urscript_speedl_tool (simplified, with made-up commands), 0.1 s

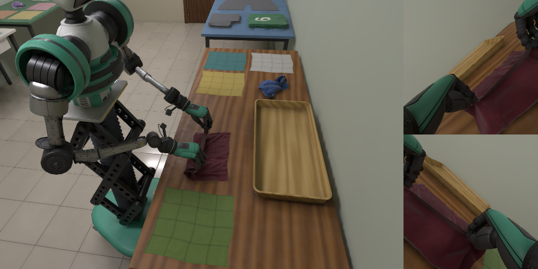R -41 833 776, 34 94 1, 94 -34 3, 0, tips 14 47 122, 21 55 126, 3 54 125, -13 49 122, -28 50 109. L -10 835 989, 31 94 -10, -89 33 31, 0, tips 11 -48 124, 22 -48 125, 2 -55 127, -13 -47 122, -28 -49 109. Base. Camera 1680, -2 66 75, 100 3 0

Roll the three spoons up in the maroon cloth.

right: speedl(in_tool([-0.001, 0.016, 0.062, 0.03, 0.00, -0.02]), a=5)
right: rq_move(255)
right: set_thumb([0.000, 0.000, 0.000])
right: set_index([0.000, 0.000, 0.000])
right: set_middle([0.000, 0.000, 0.000])
right: set_ring([0.000, -0.009, 0.000])
right: set_little([-0.001, -0.010, 0.000])
left: speedl(in_tool([-0.005, -0.012, 0.064, -0.04, -0.01, 0.00]), a=5)
left: rq_move(255)
left: set_thumb([0.000, 0.000, 0.000])
left: set_index([0.000, 0.000, 0.000])
left: set_middle([0.000, 0.000, 0.000])
left: set_ring([0.000, 0.000, 0.000])
left: set_little([0.000, 0.000, 0.000])
set_base([0.000, 0.000, 0.00])
